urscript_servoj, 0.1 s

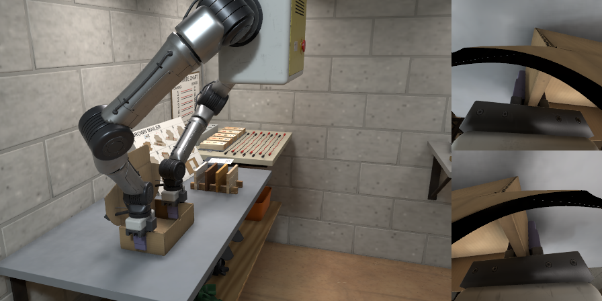R joints 44 20 -109 73 47 -51 77, 357 -109 27, 0 -1 -100, 1 -100 1, 10. L joints 47 21 -116 74 50 -47 81, 355 126 27, 0 0 -100, 2 -100 0, 9. Torso joints 636. Base. Camera -247 1085 639, 31 -91 -27, -95 -32 -1
servoj([0.7597, 0.3469, -1.9098, 1.2773, 0.8283, -0.8850, 1.3374]) # right
rq_move(229) # right
servoj([0.8201, 0.3623, -2.0221, 1.3001, 0.8646, -0.8154, 1.4196]) # left
rq_move(229) # left
set_torso([0.636])
set_base([0.000, 0.000, 0.0000])

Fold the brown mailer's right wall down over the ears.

servoj([0.7556, 0.3424, -1.9101, 1.2653, 0.8295, -0.8783, 1.3332]) # right
rq_move(172) # right
servoj([0.8162, 0.3610, -2.0225, 1.2967, 0.8617, -0.8127, 1.4209]) # left
rq_move(173) # left
set_base([0.000, 0.000, 0.0002])
